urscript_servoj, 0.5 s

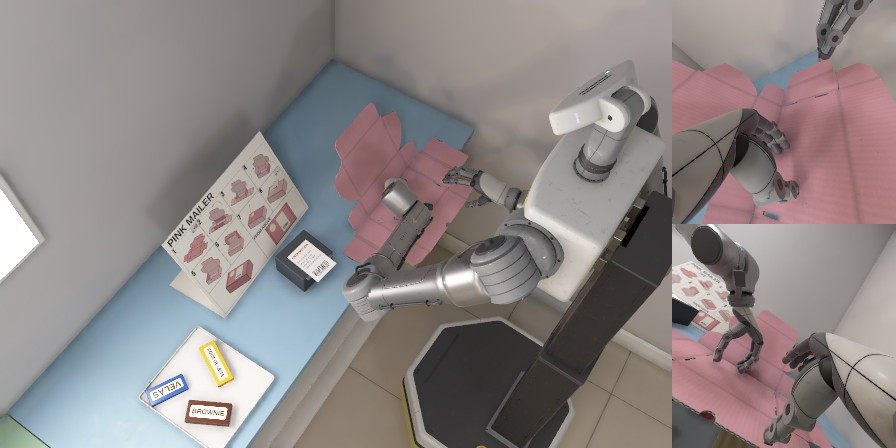R joints -40 0 -14 106 -21 14 17, 366 -217 856, 69 10 -72, 72 4 70, 95, tips 10 -4 134, 24 106 135, 7 107 135, -12 107 131. L joints 39 18 -83 88 17 -44 39, 496 -103 804, 0 0 -100, -56 83 0, 49, tips 13 -18 134, 25 -83 135, 7 -84 136, -11 -84 131. Torso joints 891. Base. Camera -19 916 2527, 31 -43 -85, -80 -60 1
servoj([-0.7009, 0.0018, -0.2507, 1.8444, -0.3624, 0.2447, 0.2954]) # right
rq_move(22) # right
set_thumb([0.010, -0.004, 0.134]) # right
set_index([0.024, 0.106, 0.135]) # right
set_middle([0.007, 0.107, 0.135]) # right
set_ring([-0.012, 0.107, 0.131]) # right
servoj([0.6764, 0.3182, -1.4529, 1.5391, 0.3000, -0.7596, 0.6886]) # left
rq_move(134) # left
set_thumb([0.013, -0.018, 0.134]) # left
set_index([0.025, -0.083, 0.135]) # left
set_middle([0.007, -0.084, 0.136]) # left
set_ring([-0.011, -0.084, 0.131]) # left
set_torso([0.891])
set_base([0.000, 0.000, 0.0000])

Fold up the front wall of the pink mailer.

servoj([-0.6525, -0.0190, -0.2300, 1.6797, -0.2248, 0.3825, 0.1545]) # right
rq_move(21) # right
set_thumb([0.009, -0.004, 0.134]) # right
servoj([0.6597, 0.2997, -1.4552, 1.4840, 0.2891, -0.7189, 0.6809]) # left
rq_move(133) # left
set_ring([-0.011, -0.085, 0.131]) # left
